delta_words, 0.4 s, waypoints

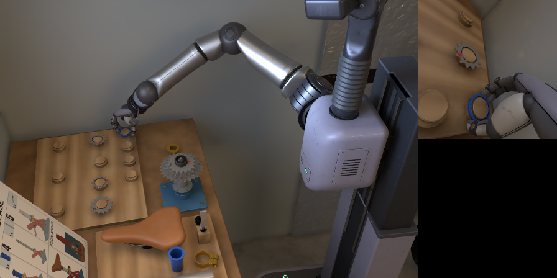R -274 1013 1211, 0 100 1, -89 0 46, 41, tips 13 13 104, 20 66 105, 5 66 105, -8 34 55. Base. Camera 1044, 0 65 76, 100 1 0

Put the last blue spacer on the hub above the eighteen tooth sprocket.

R up 5 close 18t500506500i500497500m500497500r500500499
